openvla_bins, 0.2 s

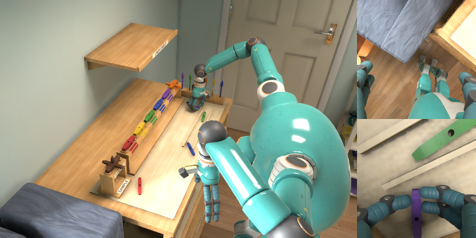R 102 -56 1888, -5 81 58, -68 40 -62, 11, tips 0 -16 129, 12 12 130, -12 14 130. L 76 228 1007, -4 81 59, -23 -58 78, 126, tips 0 75 145, 12 -74 147, -12 -74 147. Base. Camera 1063, 4 -81 -59

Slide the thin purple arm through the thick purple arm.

128 126 127 128 128 128 0 128 134 124 128 124 125 128 123 125 128 128 128 128 128 128 255 128 128 128 128 128 128 128 128 128 128 128 128
